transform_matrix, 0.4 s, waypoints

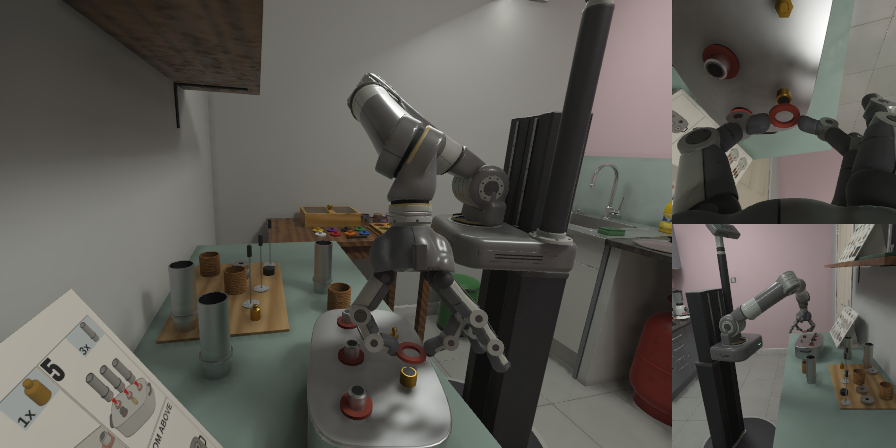R 342 515 148, -5 26 -96, -100 0 5, 33, tips 0 -29 158, 30 107 170, 0 27 161, -30 107 170. Base. Camera 446 896 419, 2 -97 -24, -100 -3 4
matrix: -0.012 -0.999 -0.048 0.342 -0.966 -0.001 0.260 0.515 -0.260 0.050 -0.964 0.148; gripper: 0.033; thumb: 0.000 -0.029 0.158; index: 0.030 0.107 0.170; middle: 0.000 0.027 0.161; ring: -0.030 0.107 0.170
base: 0.000 0.000 0.000

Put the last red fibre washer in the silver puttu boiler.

matrix: -0.012 -0.999 -0.048 0.341 -0.964 -0.001 0.264 0.515 -0.264 0.049 -0.963 0.126; gripper: 0.019; thumb: 0.000 -0.027 0.157; index: 0.030 0.106 0.170; middle: 0.000 0.023 0.159; ring: -0.030 0.106 0.170
